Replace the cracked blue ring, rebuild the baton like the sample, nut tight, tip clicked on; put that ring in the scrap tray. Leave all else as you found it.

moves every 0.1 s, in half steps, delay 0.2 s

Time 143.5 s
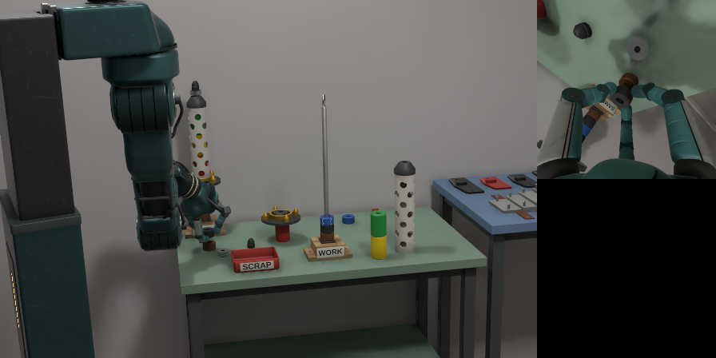C515 R451670745508590544407522471030t500474652i515509650m477513652e437633650

Rt500502500m502499500
Rt500499500m499500500
R500500500i501501500m499501500
Rt500498499i502501500m499501499
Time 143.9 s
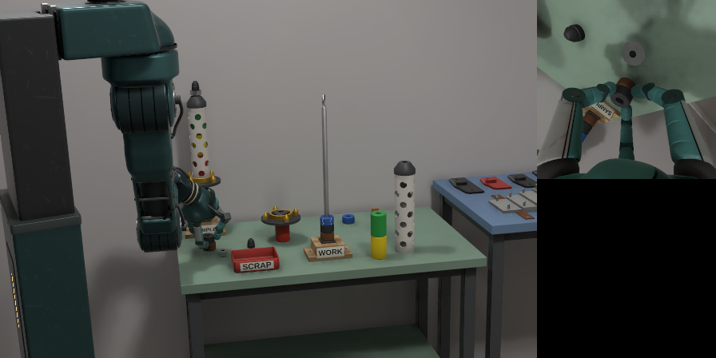C515 R451672745508590544407522471031t500473653i515509650m476514653e437633649

Rt500498499i503502500m498501499
Rt500494500i508504501m495503500
Ri511506502
Ri510506502
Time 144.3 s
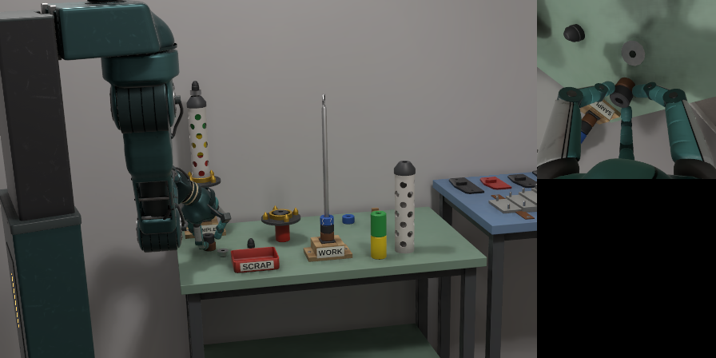C515 R451672745508590544407522471038t500470652i518511650m474515652e437633649

Rt500498500
Ri504502501
hold
hold
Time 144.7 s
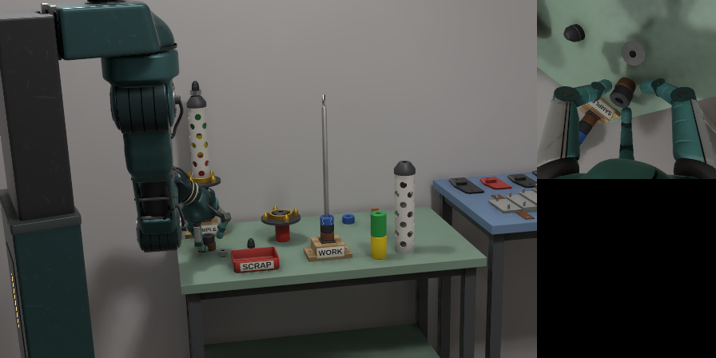C515 R451672745508590544407522471051t500466652i529516652m471517652e437633649

R499486482
R501470462
R518456443
R542450435498498500500
R570452441498496502500
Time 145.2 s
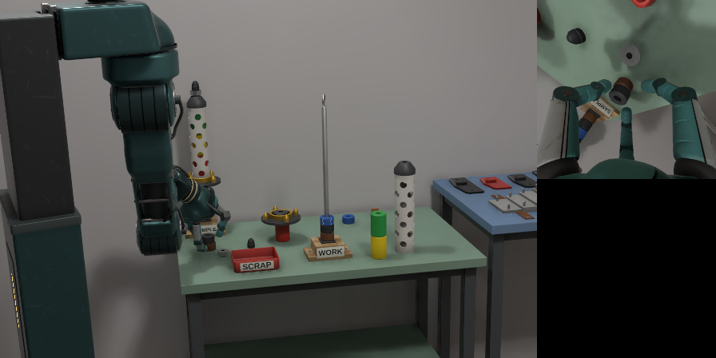C515 R452668740508590544407523471051t500466652i529517652m471517652e437636644

R591458452
R602464461500496500500
R604468465
R606472467500496498500
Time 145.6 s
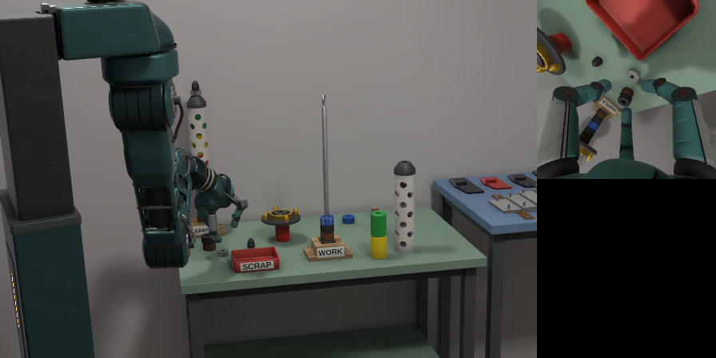C515 R467659728506590543407521469051t500466652i529517652m471517652e444639638

R608474469500496500500
R611478475500496500500
R613482479500496500500
R613488482
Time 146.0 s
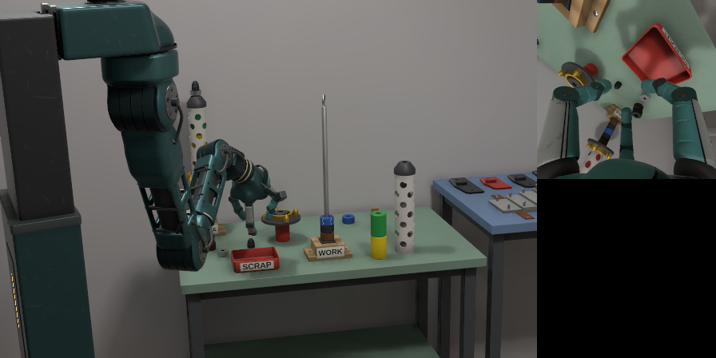C515 R489653721505590544408521466051t500466652i529517652m471517652e453638637

R613492484500496498500
R608496491
R598502500500498500500
R571514517500498500500
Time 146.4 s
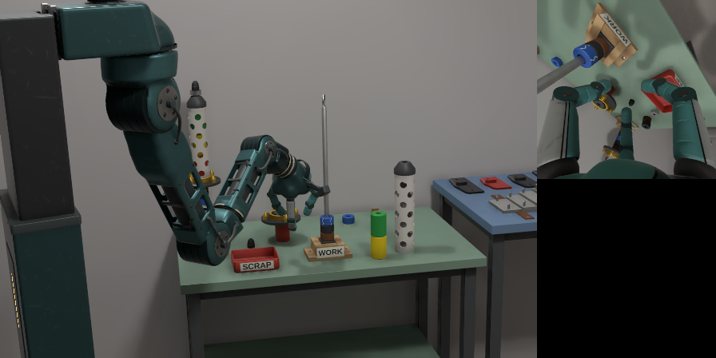C515 R513650718504590543409522463051t500466652i529517652m471517652e465635639

R544524533t500502500i498499500m502499500
R521530541t500508500i493496500m507496500
R507526538t500501500i499499500m501499500
R500516524t500504499i494497498m506497498
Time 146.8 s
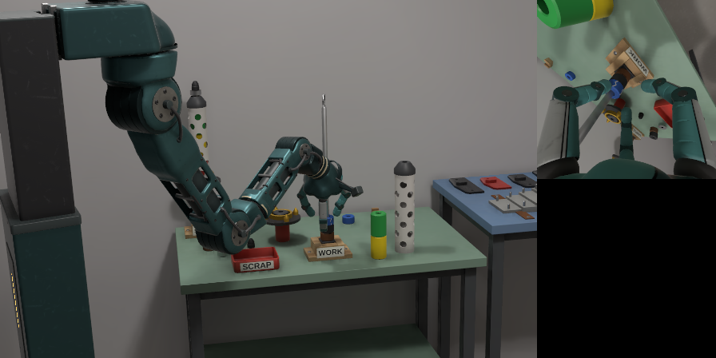C515 R527654722503590543410521462049t500467652i528516652m472516652e471630643

Rt500504500i497498500m503498500
Rt500504501
Rt500498501i498499501m498501501
Rt500498500i497498500
